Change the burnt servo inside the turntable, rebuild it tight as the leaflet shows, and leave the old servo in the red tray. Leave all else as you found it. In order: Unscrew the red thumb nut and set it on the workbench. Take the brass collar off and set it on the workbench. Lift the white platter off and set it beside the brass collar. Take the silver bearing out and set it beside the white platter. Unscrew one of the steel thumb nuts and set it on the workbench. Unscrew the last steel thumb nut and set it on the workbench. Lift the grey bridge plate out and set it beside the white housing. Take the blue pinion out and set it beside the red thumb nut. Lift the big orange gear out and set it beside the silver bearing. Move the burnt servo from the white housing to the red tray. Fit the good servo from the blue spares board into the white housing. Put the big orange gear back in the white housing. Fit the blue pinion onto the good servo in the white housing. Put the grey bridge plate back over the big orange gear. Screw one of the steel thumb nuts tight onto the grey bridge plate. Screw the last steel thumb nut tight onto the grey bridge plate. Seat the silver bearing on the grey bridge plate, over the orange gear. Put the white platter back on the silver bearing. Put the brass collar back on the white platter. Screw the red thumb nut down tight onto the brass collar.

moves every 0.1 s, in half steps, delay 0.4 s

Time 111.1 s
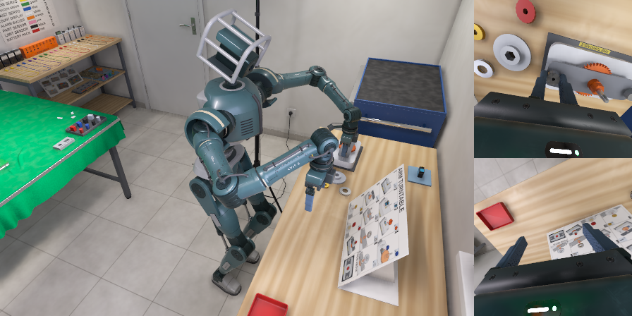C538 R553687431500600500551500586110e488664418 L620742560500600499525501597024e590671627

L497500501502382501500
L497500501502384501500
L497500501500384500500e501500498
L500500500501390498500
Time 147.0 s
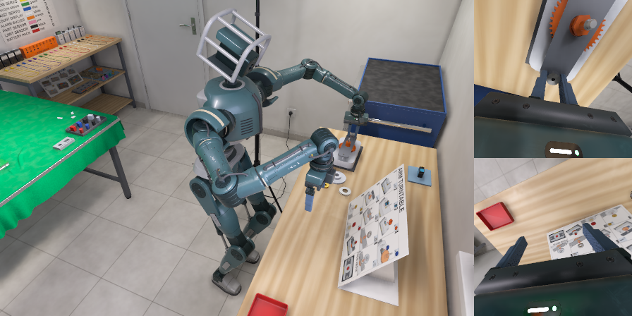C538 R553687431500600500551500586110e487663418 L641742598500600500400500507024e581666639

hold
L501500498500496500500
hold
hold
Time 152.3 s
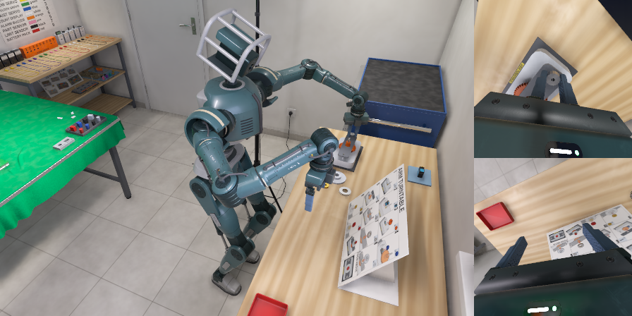C538 R553687431500600500551500586110e487663418 L641742598500600500598500520024e581666640

L497500501501382498500
L497500501501382498500e502494501
L497500501503384499500
L497500501502384501500
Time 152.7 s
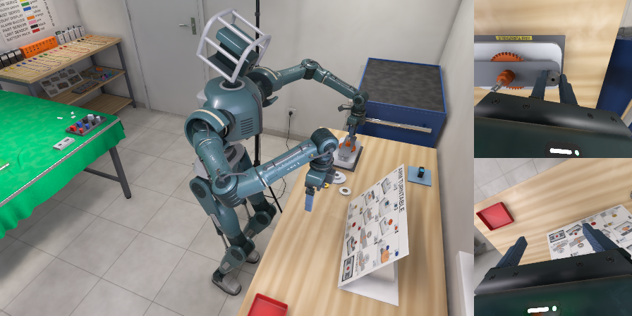C538 R553687431500600500551500586110e487663418 L641742598500600500547500588024e582666639

L497500501502382501500
L497500501503384499500
L497500501503384499500
L498500499502382501500e500494500
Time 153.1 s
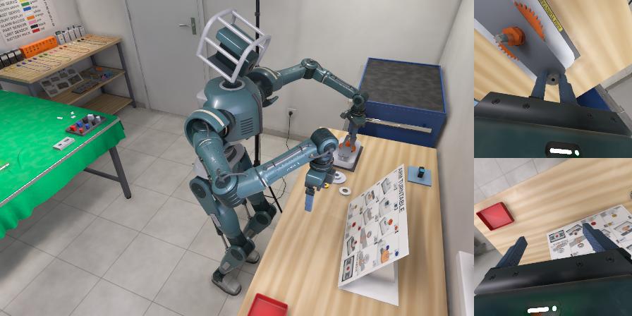C538 R553687431500600500551500586110e487663418 L641742598500600500461500592024e582666639

L498500499500382500500
L498500499501384498500
L498500499503382499500
L498500499501390498500
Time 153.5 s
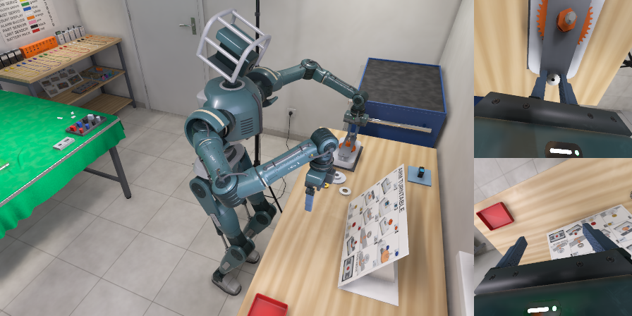C538 R553687431500600500551500586110e487663418 L641742598500600500404500529024e581666639

L500500500500432500500
L500500500500476500500
hold
hold
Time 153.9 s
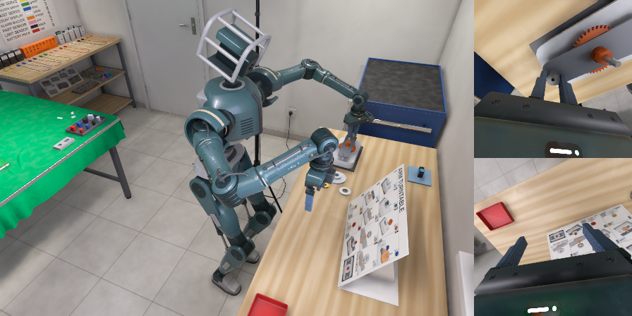C538 R553687431500600500551500586110e487663418 L641742598500600500416500446024e581666640

L500500500500512500515e503492499
L500500500500528500509
L500500500500564500500
L500500500500598500500
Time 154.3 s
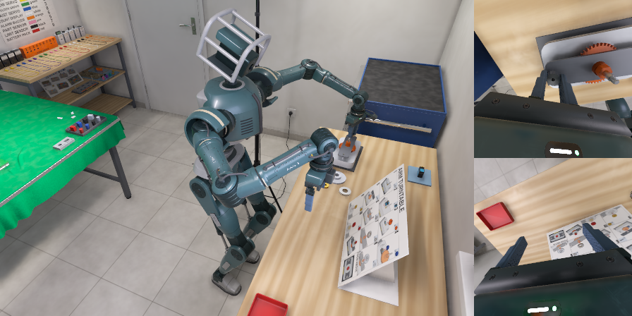C538 R553687431500600500551500586110e487663418 L641742598500600500422500438024e581666640

L500500500499614502500
L500500500499616502500
L500500500499616502500e503494499
L500500500500618500500
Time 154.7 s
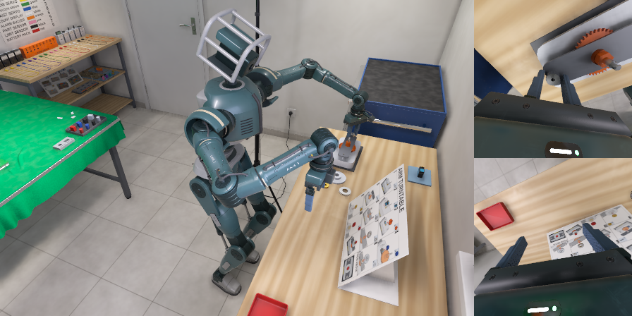C538 R553687431500600500551500586110e487663418 L641742598500600500405500469033e582665639

L501498498500618500500
L500500500499618502500
L499500502499618502500
L500500500499616502500
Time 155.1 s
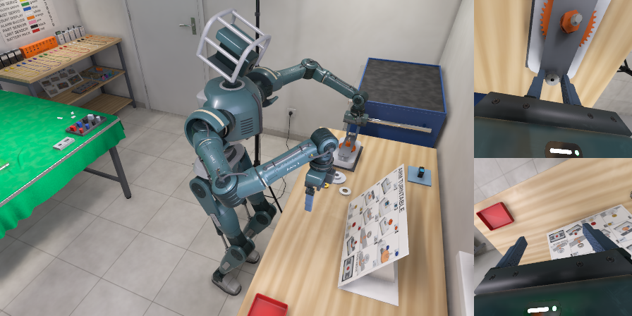C538 R553687431500600500551500586110e487663418 L641742598500600500421500562033e582665639

L500500500499616502500e500498500
L500500500500616500500
L500500500500618500500
L500500500499616502500
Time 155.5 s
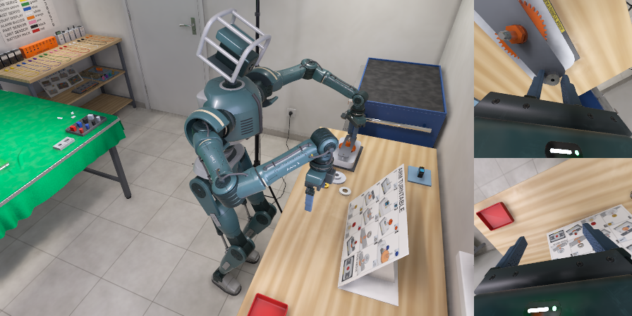C538 R553687431500600500551500586110e487663418 L641742598500600500498500600033e581666640

L500500500499616502500e503494499
L500500500500618500500
L501500498500616500500
L499502502499618502500
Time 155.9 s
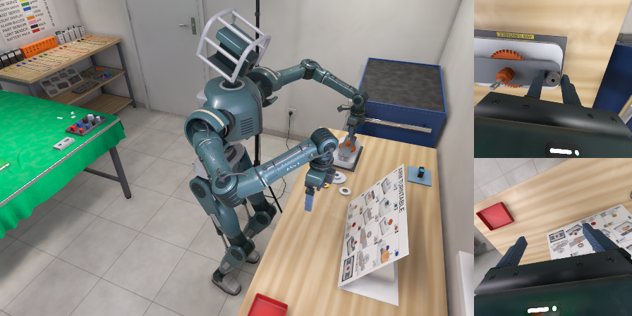C538 R553687431500600500551500586110e487663418 L641742598500600500568500573033e581666640

L500500500499618502500
L500500500500618500500
L500500500500618500500e503496499
L500500500499618502500
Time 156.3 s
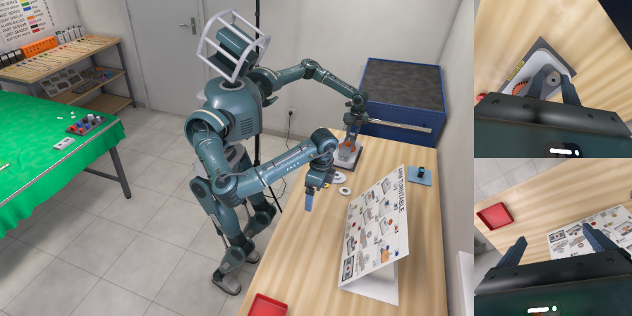C538 R553687431500600500551500586110e487663418 L641742598500600500598500483033e581666640

L501498498499616502500
L500500500500616500500
L500500500500616500500
L500500500499610502500e499494502
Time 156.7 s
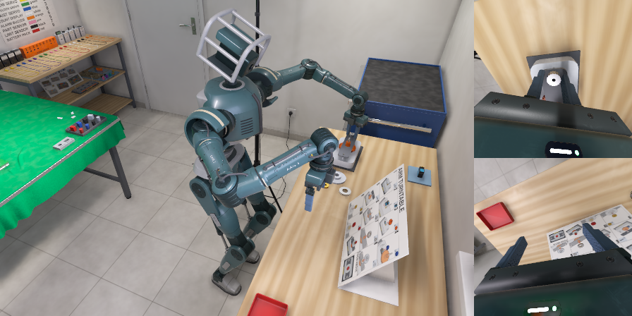C538 R553687431500600500551500586110e487663418 L641742598500600500549500413033e582666639

L500500500499568502500
L502500501500524500500
hold
hold
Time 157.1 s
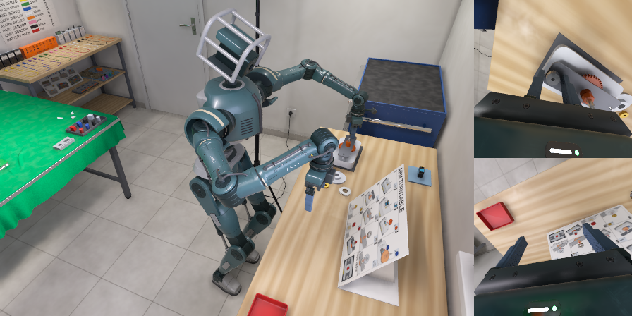C538 R553687431500600500551500586110e487663418 L641742598500600500466500406033e581666639

L500500500500488500481
L500500500500472500500
L500500500500436500500
L500500500501402498500
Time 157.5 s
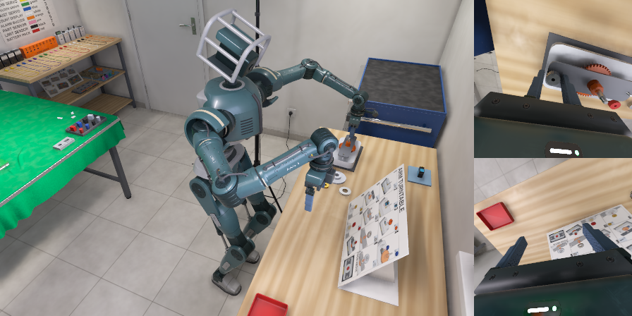C538 R553687431500600500551500586110e487663418 L641742598500600500456500410033e582666639

L500500500501386498500
L500500500501382498500
L500500500501384498500e499494502
L499500502501384498500
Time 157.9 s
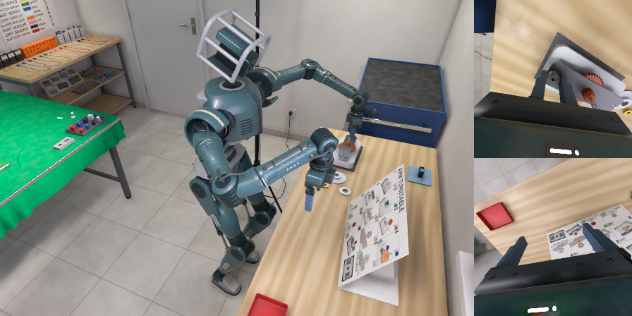C538 R553687431500600500551500586110e487663418 L641742598500600500490500401024e582666639

L499500502503382499500
L499500502503382499500
L499500502501382498500
L499500502501384498500e503498499
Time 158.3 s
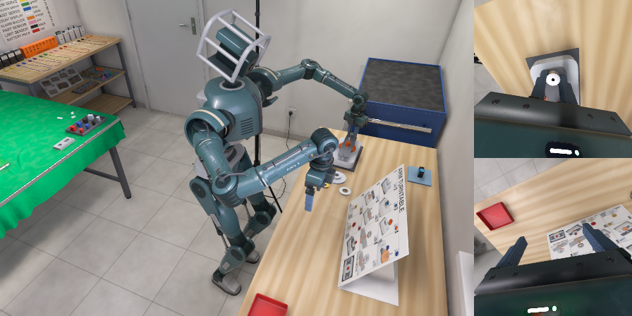C538 R553686431500600500551500586110e487663418 L641742598500600500570500429024e581666640

L499500502501384498500
L499500502501384498500
L499500502503384499500
L499500502503380499500e503492499
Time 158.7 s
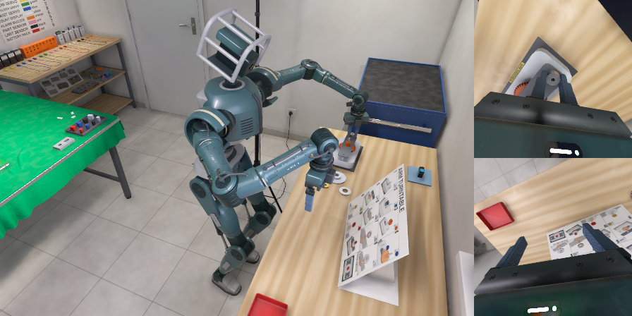C538 R553687431500600500551500586110e487663418 L641742598500600500600500509024e581666640

L497500501501382498500
L497500501501382498500
L497500501502384501500
L497500501502384501500
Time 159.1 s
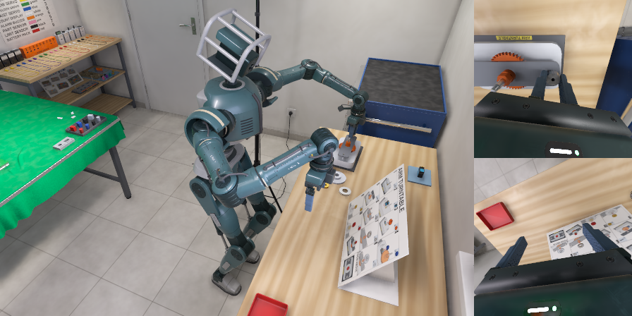C538 R553687431500600500551500586110e487663418 L641742598500600500547500588024e582666639

L497500501503384499500
L497500501503384499500e503494499
L497500501502382501500
L498500499500382500500
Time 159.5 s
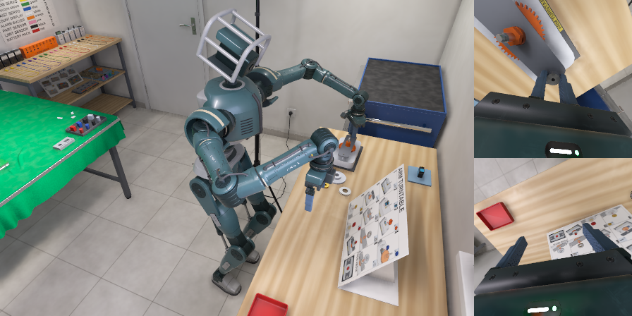C538 R553687431500600500551500586110e487663418 L641742598500600500472500596024e581666639

L498500499501384498500
L498500499503384499500
L498500499501382498500
L498500499501390498500e503496499
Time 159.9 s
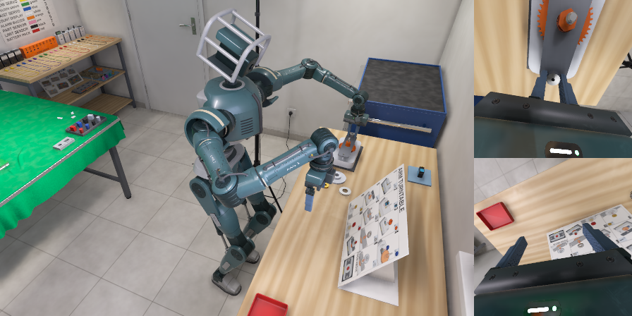C538 R553687431500600500551500586110e487663418 L641742598500600500404500528024e581665640

L500500500500434500500
L500500500500478500500
hold
hold
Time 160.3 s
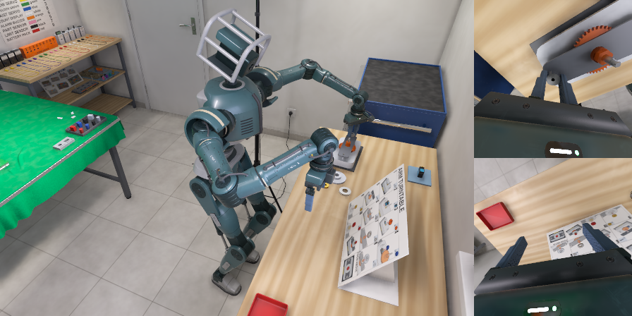C538 R553687431500600500551500586110e487663418 L641742598500600500416500446024e581666640

L500500500500510500514
L500500500500528500509
L500500500500562500500
L500500500500594500500
L500500500499608502500
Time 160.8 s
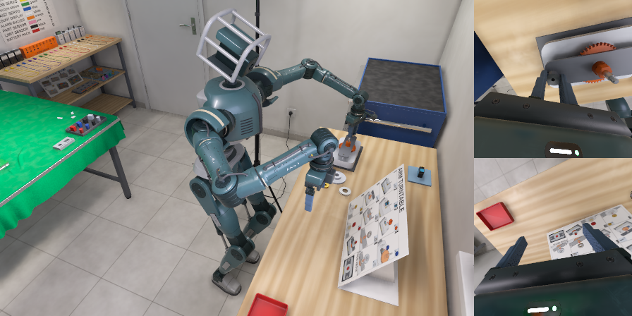C538 R553687431500600500551500586110e487663418 L641742598500600500422500438024e582665639

L500500500499610502500e503494499
L501500498500612500500
L501498498500612500500
L499500502499612502500
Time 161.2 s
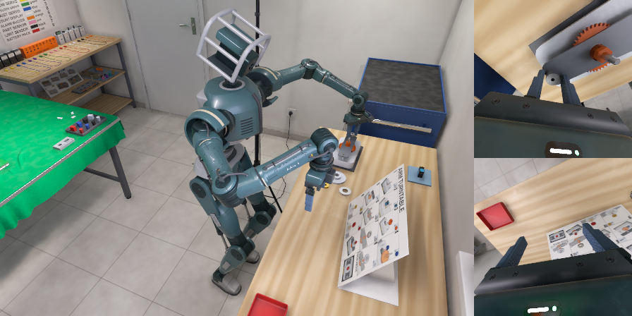C538 R553687431500600500551500586110e487663418 L641742598500600500401500487033e581666640

L499500502499610502500
L500500500499612502500
L500500500499614502500e503494499
L500500500500610500500
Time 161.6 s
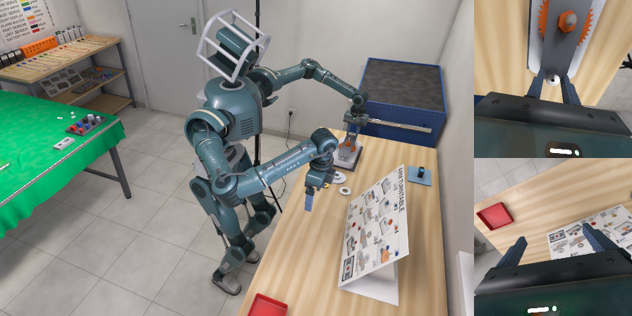C538 R553687431500600500551500586110e487663418 L641742598500600500425500566033e581666640

L501498498500610500500
L500500500499612502500
L500502500499612502500
L500500500500612500500
